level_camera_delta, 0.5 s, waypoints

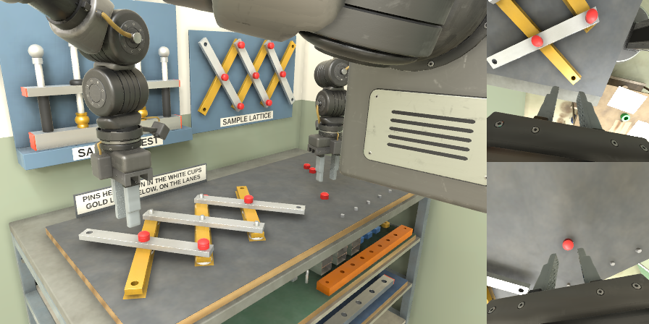R 242 343 970, 0 100 0, 93 0 38, 35. L -193 271 557, 0 100 0, 67 0 -74, 32. Camera 433, 0 30 95, 100 -1 0

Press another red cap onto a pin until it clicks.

R500555501 L500500500500500500500
